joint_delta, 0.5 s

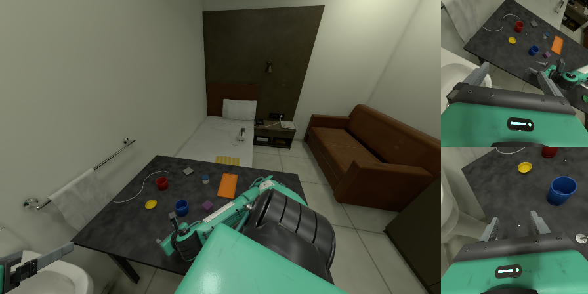R joints 13 54 -58 130 -13 -74 -98, 468 -257 115, 77 -9 -63, -14 -99 -2, 70. L joints 54 28 -48 124 -120 77 24, 531 -7 392, 36 -66 -66, -81 -58 13, 110. Torso joints 723. Base. Camera 99 -78 775, 42 -73 -53, -87 -50 0

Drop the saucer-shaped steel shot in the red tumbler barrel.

R473462478381433586544458 B500500500
